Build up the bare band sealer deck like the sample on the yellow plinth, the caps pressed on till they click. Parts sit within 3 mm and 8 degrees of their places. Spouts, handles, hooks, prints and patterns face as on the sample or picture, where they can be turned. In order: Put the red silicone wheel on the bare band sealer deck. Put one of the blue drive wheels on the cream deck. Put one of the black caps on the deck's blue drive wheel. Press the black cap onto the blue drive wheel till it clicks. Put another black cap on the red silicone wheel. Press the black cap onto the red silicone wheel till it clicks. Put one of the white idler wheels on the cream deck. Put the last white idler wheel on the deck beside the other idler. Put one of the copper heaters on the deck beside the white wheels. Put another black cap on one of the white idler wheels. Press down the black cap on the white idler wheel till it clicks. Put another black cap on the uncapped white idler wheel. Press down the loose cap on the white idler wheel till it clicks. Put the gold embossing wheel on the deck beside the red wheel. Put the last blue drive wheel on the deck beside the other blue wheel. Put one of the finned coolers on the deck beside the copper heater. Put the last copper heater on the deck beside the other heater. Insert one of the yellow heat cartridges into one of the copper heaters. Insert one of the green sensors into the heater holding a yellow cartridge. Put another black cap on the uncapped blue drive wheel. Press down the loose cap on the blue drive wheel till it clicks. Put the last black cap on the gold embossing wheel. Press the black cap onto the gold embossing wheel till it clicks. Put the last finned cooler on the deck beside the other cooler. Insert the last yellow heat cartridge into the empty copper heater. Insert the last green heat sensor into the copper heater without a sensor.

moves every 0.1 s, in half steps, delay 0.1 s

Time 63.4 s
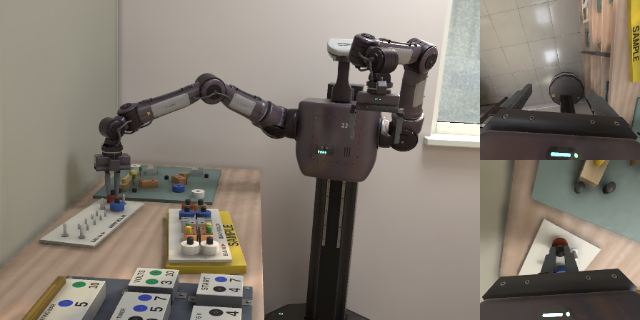C513 R402630675500600499591500541021e479541710 L598564613500600500404500528110e643505676

R502498502
R502494502
R504486502
R504478502
R504476502
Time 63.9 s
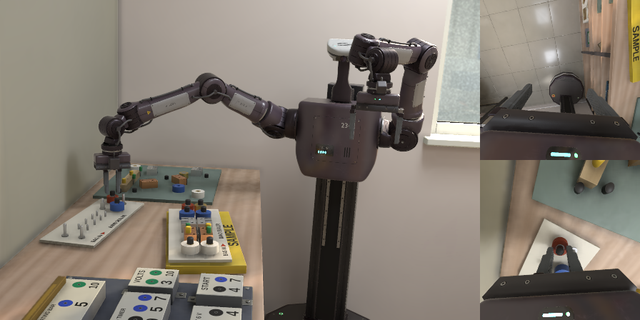C513 R402628675500600500591500541026e479541710 L598564613500600500404500528110e643505676

R504482502
hold
hold
R502498502500500500474
hold
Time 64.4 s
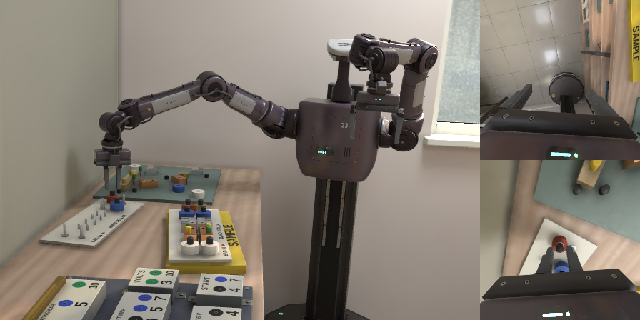C513 R402626675500600500591500541026e479540710 L598564613500600500404500528110e643505676

hold
hold
hold
hold
hold
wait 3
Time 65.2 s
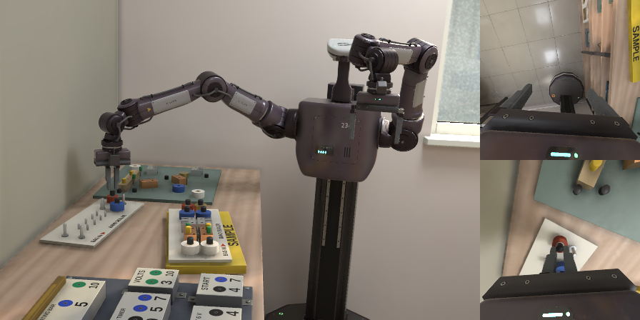C513 R402626675500600500591500541006e479540710 L598564613500600500404500528110e643505676

hold
R504504502
R504512502
R502520502
R502528502
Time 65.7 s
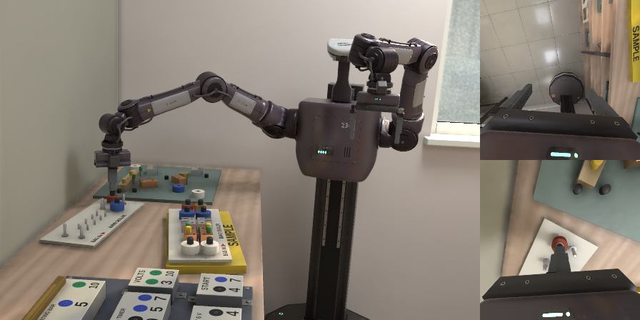C513 R402627675500600500591500541000e479540710 L598564613500600500404500528110e643505676

R502542502
R502550504
R502532504502500498500
R502512504
R502508504
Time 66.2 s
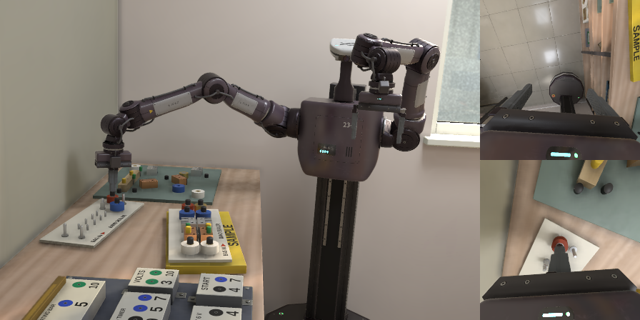C513 R402627675498600499591502541000e479542709 L599564614500600500404500528110e642505675

hold
hold
hold
R502520502
R502532502
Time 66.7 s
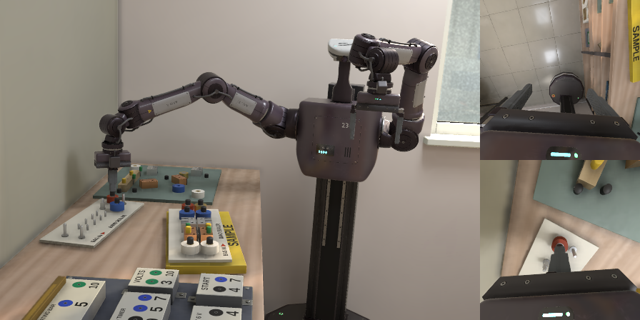C513 R402627675500600500591500541000e479541709 L598564613500600500404500528110e642505676

R502548502
R502558502
R502538504
R502514504
R502508504
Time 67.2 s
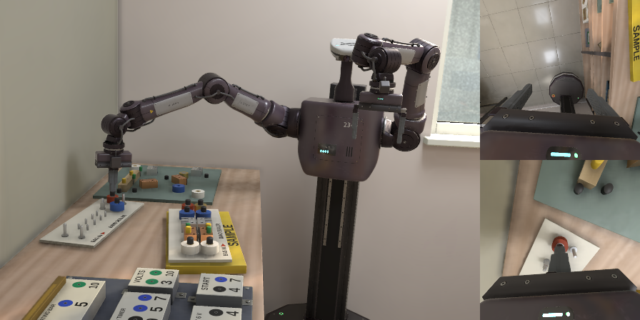C513 R402627675498600500591502541000e479542709 L599564614500600500404500528110e642505675

hold
hold
hold
R502496502
R502482506500500500540
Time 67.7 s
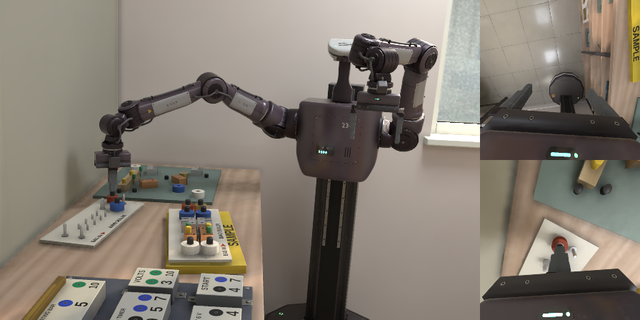C513 R402627675500600500591500541000e479541709 L598564613500600500404500528110e642505676

R502460528500500500540
R505446556500500500540
R505454582498500500540
R502474600500500500540
R499492608500500500530
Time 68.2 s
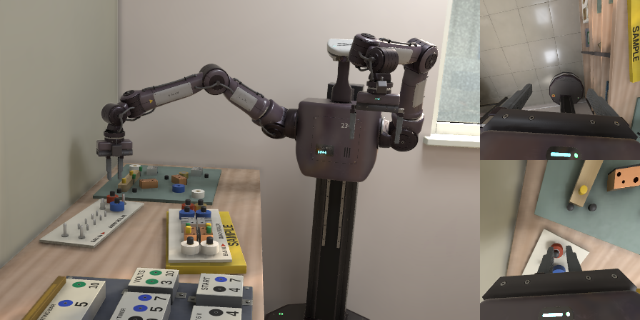C513 R402618685500600500591500541031e482532715 L598564613500600500404500528110e643505676

R498498606
R498498606
R501498608
R503498608
R501498608
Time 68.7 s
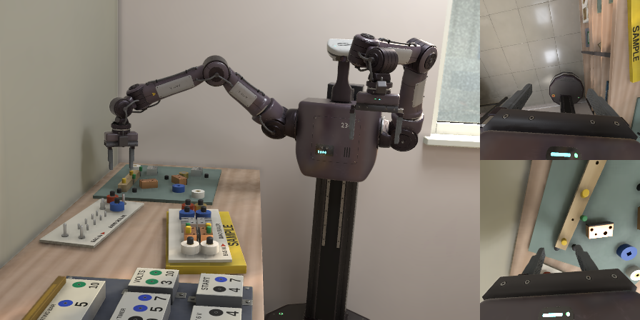C513 R401617715500600499591500541061e483527725 L598564613500600500404500528110e643505676

R499498608
R499498608
R500500606
R501498608
R501498608
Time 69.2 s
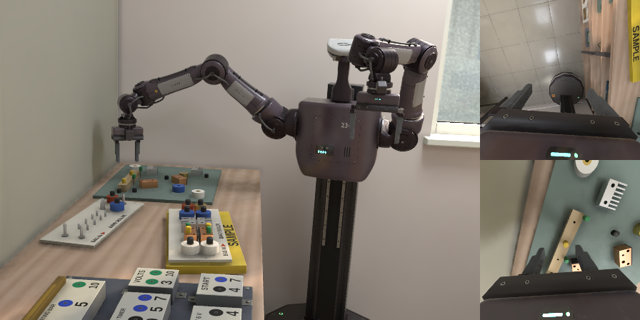C513 R400617745500600499591500541061e481527736 L598564613500600500404500528110e642505676

R501500608
R499502608
R498504604
R500514596
R501524582
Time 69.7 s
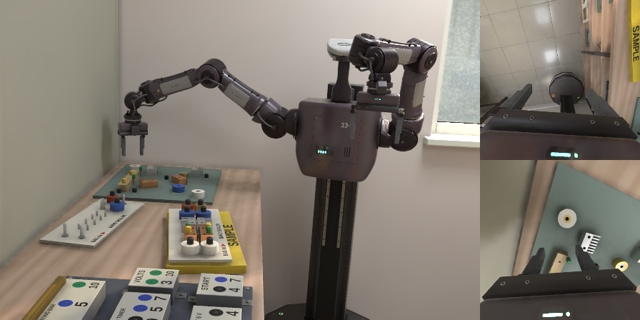C513 R399618774500600499591500541061e478532750 L598564613500600500404500528110e642505676

R501528552
R501524524
R502512508
hold
hold
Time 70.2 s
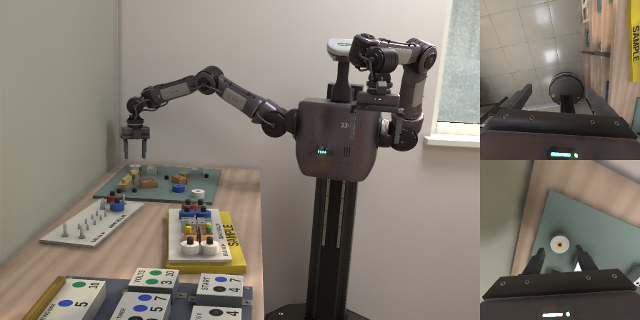C513 R399624786500600500591500541061e476538757 L598564613500600500404500528110e642505675

hold
R502510500
R502524500
R504538500
R504544500
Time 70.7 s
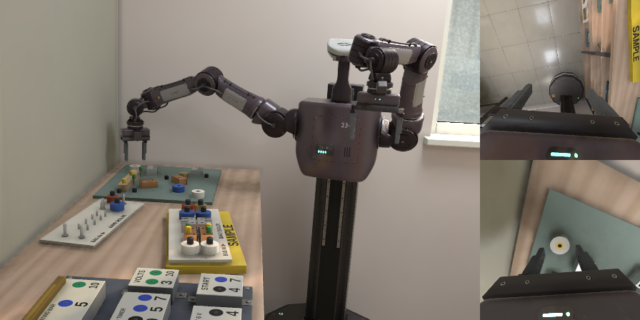C513 R399627786500600500591500541061e475539757 L598564613500600500404500528110e642505675

R502538500
R502528502
R502512502
R504502502
hold
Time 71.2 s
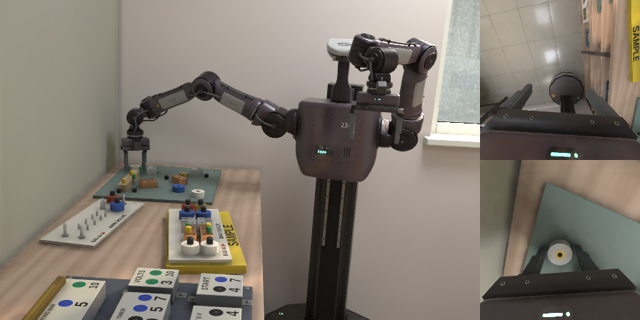C513 R399636786500600500591500541061e473543757 L598564613500600500404500528110e642505675

R502498500500500500460
R502498500500500500460
R502498502500500500460
hold
R504498502500500500460
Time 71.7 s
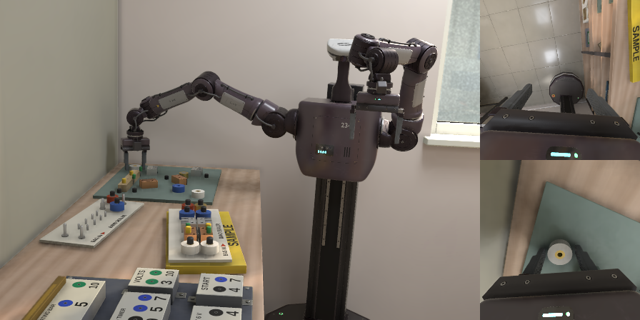C513 R399636786500600500591500541052e473543757 L598564613500600500404500528110e642505675

R504498500500500500490
R504498500500500500490
R502498500500500500490
hold
R502498502
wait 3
R502486502
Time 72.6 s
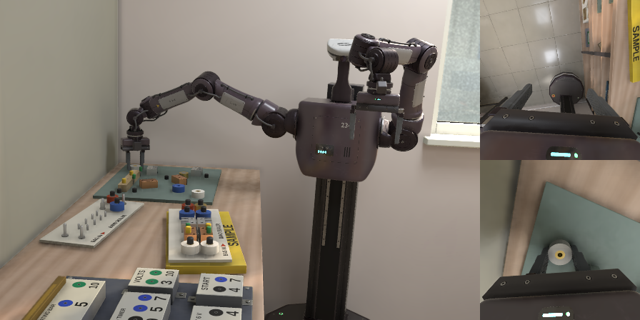C513 R399636786500600500591500541043e473543757 L598564613500600500404500528110e642505675

R502472502
R502454500
R506440500
R516432493
R529434486e527446484
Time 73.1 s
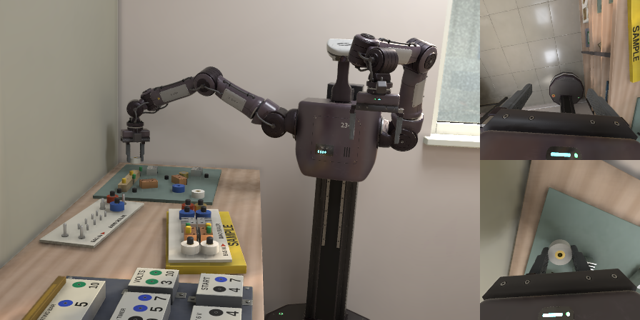C513 R399626786500600500591500541043e475539757 L598564613500600500404500528110e642505675

R554450469
R577470453
R583486451
R575494455
R554498469
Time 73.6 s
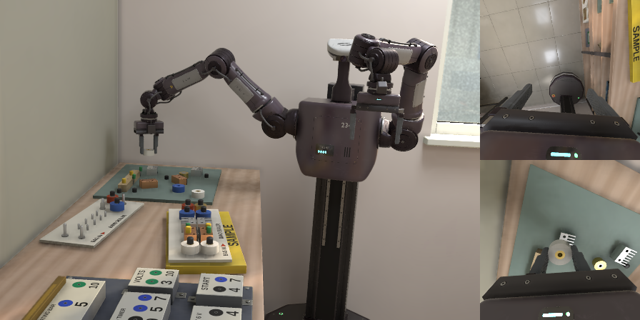C513 R416616775500600500591500541043e485521743 L598564613500600500404500528110e642505675

R533500482
R516500493
hold
hold
hold
hold
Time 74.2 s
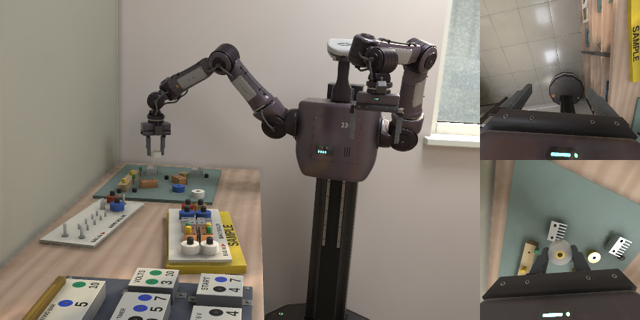C513 R422617772500600500591500541043e489517737 L598564613500600500404500528110e642505676

B503501499
B509503499
B516505498
B522507497
B528509496
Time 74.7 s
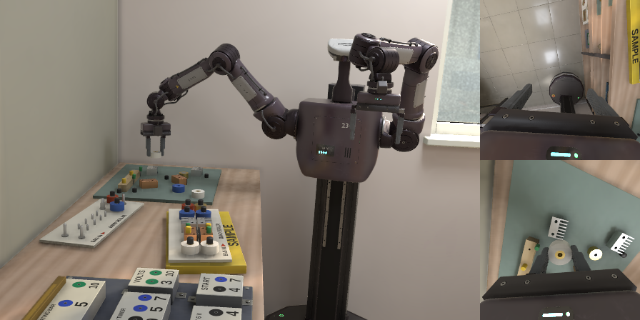C513 R422617768500600500591500541043e489517734 L597564609500600500404500528110e642505671

B534511496
B539512496
B543513495
B546515494
B550516493
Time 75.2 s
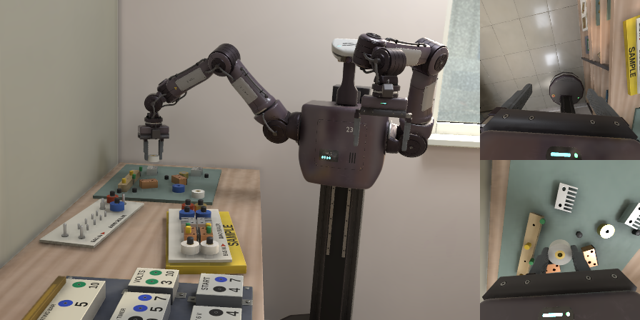C513 R423617749500600500592500539043e490517715 L595564587500600500405500530110e641505650

B553517493
B555517493
B556517493
B556518493
B556518493
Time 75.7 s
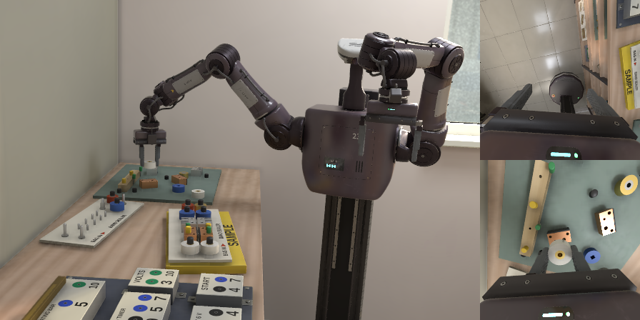C513 R424617722500600500593500537043e489517687 L592564555500600500405500532110e639505619

B555517493
B554517493
B551516493
B548515494
B544514494
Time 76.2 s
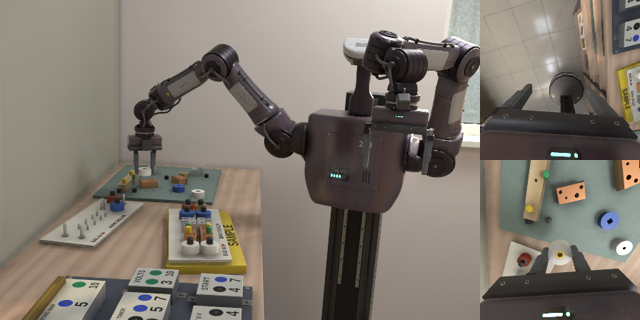C513 R424617696500600500594500534043e489517659 L587564524500600500406500535110e637505586

B540513495
B536511495
B530509496
B524508497
B518506498
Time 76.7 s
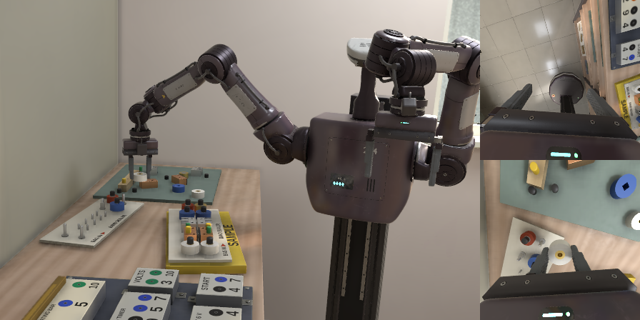C513 R424617678500600500595500532043e487517639 L584564504500600500407500537110e634505563

B512504498
B506502499
hold
hold
hold
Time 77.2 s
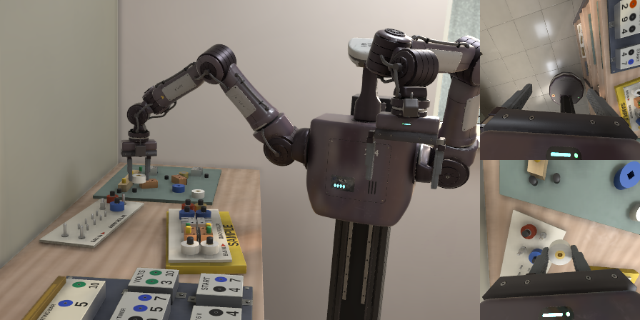C513 R424617674500600500595500532043e487517633 L583564499500600500407500537110e634505557

hold
hold
hold
hold
hold
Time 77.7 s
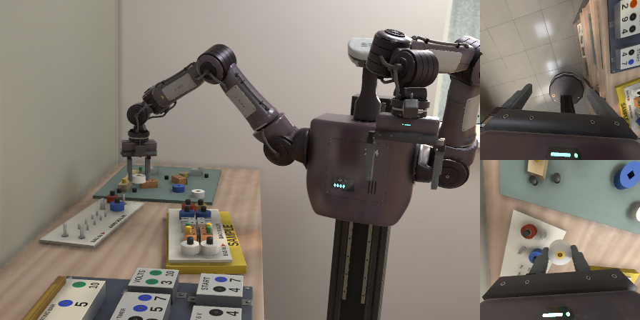C513 R424617674500600500595500532043e487517633 L583564499500600500407500537110e634505557

R497498490
R490498473500496500500
R479496449500488500500
R470496430500478500500
R463496420500470500500
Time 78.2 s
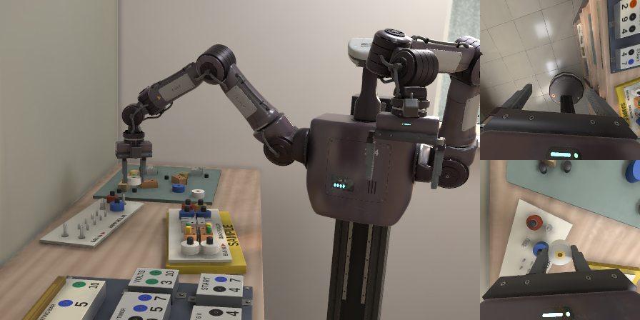C513 R420617666500600500593500538043e487517631 L583564499500600500407500537110e634505557

R463498416498464502500
R463498414498462502500
R463496414500462500500
R463496414500464500500 L504500502
R461498414498464500500
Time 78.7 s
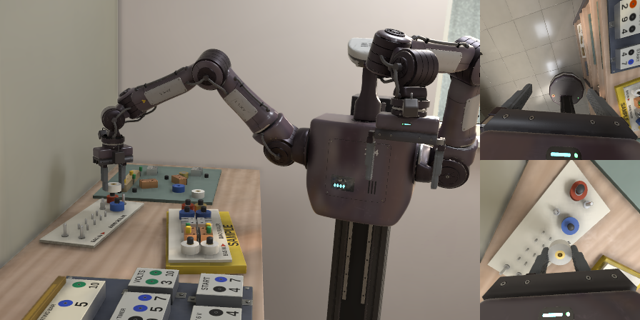C513 R409616642500600500574499567043e484521623 L583564499500600500407500537110e634505557

R461498414498462502500
R463496414500462502500
R463496414500464500500
R463498412498464500500
R463502414498462502500
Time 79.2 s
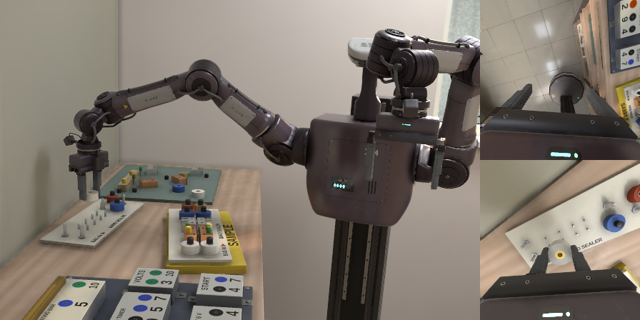C513 R398616618500600500546499589043e479528618 L583564499500600500407500537110e634505557

R463506418498464502500
R465518426500470500500
R472530438500478500500
R486534463
R497526488498498502500
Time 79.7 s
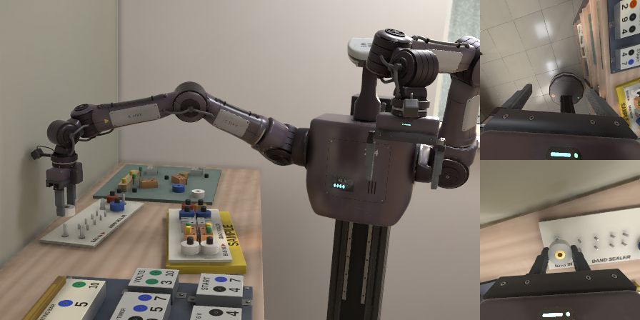C513 R388622597501600500520499598043e471543615 L583564499500600500407500537110e634505557

R504512500
hold
hold
hold
R504504502
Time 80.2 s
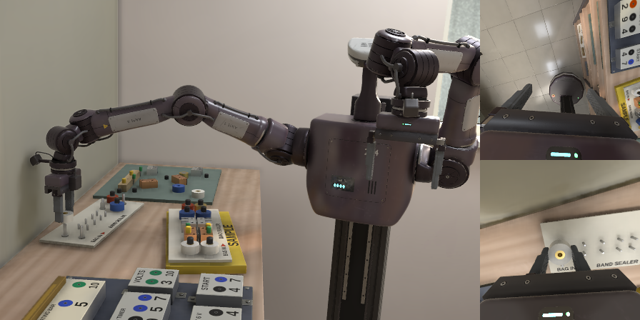C513 R388625597500600500520500598043e470545615 L583564499500600500407500537110e634505557

R506510502
R506510500
R504504500
R504504502500500500500
R504506502
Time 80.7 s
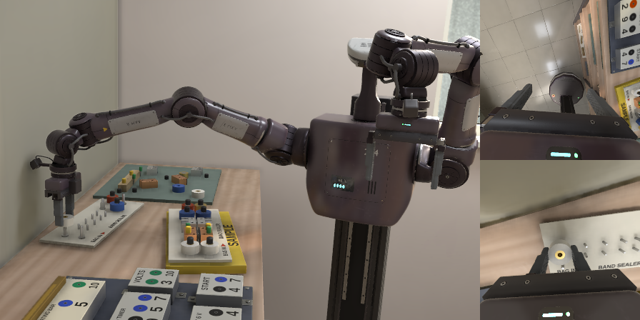C513 R388628596500600500520500598043e470546614 L583564499500600500407500537110e634505557

hold
hold
hold
R504504502
R504512502
R504520502
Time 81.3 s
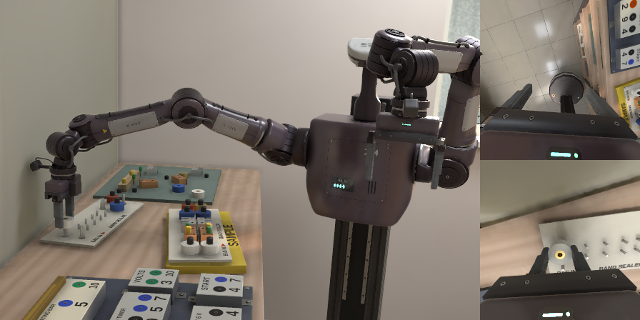C513 R388629596500600500520500598043e469547614 L583564499500600500407500537110e634505557

R504522502
R504520500
R504514500500500500511
R504506502
hold
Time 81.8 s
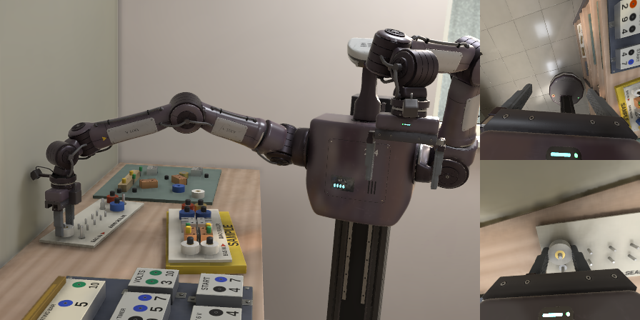C513 R388635596500600500520500598043e469550613 L583564499500600500407500537110e634505557

hold
hold
hold
hold
hold
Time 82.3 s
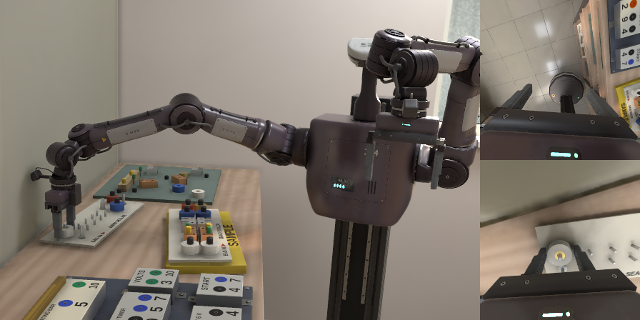C513 R388636596500600500520500598054e468550613 L583564499500600500407500537110e634505557

hold
hold
R504486500
R504472500
R504454502
R504442506500500500506
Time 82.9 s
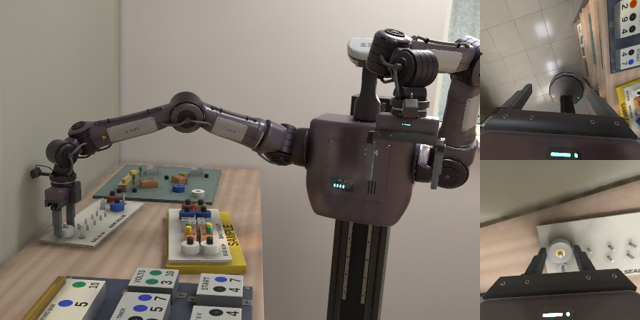C513 R388633596500600500520500598054e469549613 L583564499500600500407500537110e634505557

R508440528500502500500
R513444553500508500500
R519458577500518500500
R522474595500528500500
R526488601500532500500
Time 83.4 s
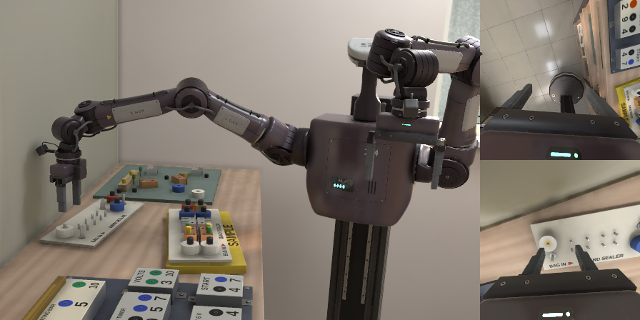C513 R390619607500600500527500596060e472539618 L583564499500600500407500537110e634505557

R532496600502534500500
R536498600502536500500
R540496598500536500500
R544496596500536500500
R546498595502536500500
